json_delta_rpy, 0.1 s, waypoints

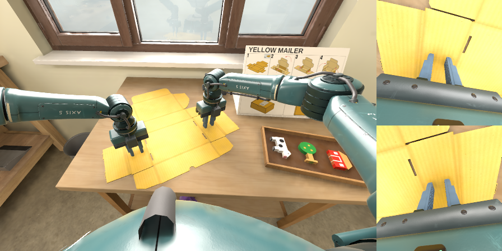R 561 -164 781, -1 1 -100, 32 -95 -1, 24. L 464 135 775, 0 0 -100, 31 -95 0, 24. Base. Head -8 46. Camera 108 -11 1258, 69 -10 -72, -14 -99 0

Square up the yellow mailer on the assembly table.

{"right": {"position": {"x": 0.9, "y": 0.5, "z": -7.3}, "rotation": {"roll": 0.2, "pitch": -0.3, "yaw": -0.4}}, "left": {"position": {"x": 0.2, "y": 1.0, "z": -4.1}, "rotation": {"roll": -0.3, "pitch": 0.1, "yaw": 0.3}}, "base": {"forward": -0.4, "left": 0.0, "turn_left": 0.0}, "head": {"pan": 0.2, "tilt": -0.4}}
